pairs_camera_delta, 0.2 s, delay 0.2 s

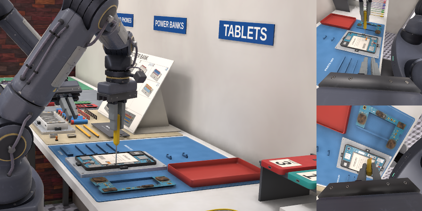R -114 53 1446, -4 98 19, -63 13 -76, 15. L -263 28 1605, 42 75 -52, -83 8 -55, 9. Base. Camera 1301, 4 -98 -18

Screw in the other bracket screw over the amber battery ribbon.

R: position x=+1 y=-3 z=-1 rotation rx=-0.1 ry=-4.9 rz=-0.7 grip=-15 | L: position x=+0 y=+0 z=+0 grip=+1 | base forward=+0 left=+0 turn_left=+0.0
